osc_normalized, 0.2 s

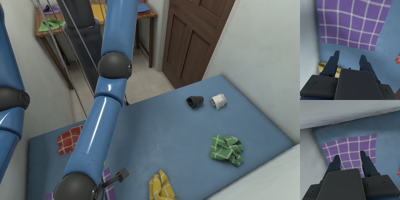R 640 -259 880, 0 0 -100, -100 -7 0, 55. L 627 -52 880, -1 1 -100, -100 -6 1, 56. Base. Camera 702 64 1444, -57 22 -79, 33 94 2

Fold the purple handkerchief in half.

[0.000, 0.000, 0.000, 0.000, 0.000, 0.000, -0.17, 0.000, 0.000, 0.000, 0.000, 0.000, 0.000, -0.20, 0.051, 0.000, 0.003]
